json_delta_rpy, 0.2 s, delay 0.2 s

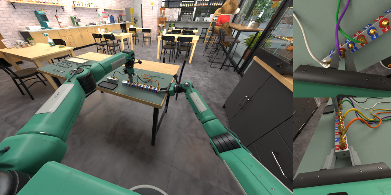R 767 90 20, 11 92 -38, 99 -12 0, 35. L 803 339 50, 0 0 -100, -82 -58 0, 15. Camera 139 23 470, 74 20 -64, 26 -97 0

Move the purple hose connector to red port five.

{"right": {"position": {"x": 0.2, "y": -0.3, "z": -0.1}, "grip": 0.22}, "left": {"position": {"x": 0.2, "y": 0.3, "z": -1.1}, "rotation": {"roll": 0.0, "pitch": 0.0, "yaw": -0.5}, "grip": 0.27}}
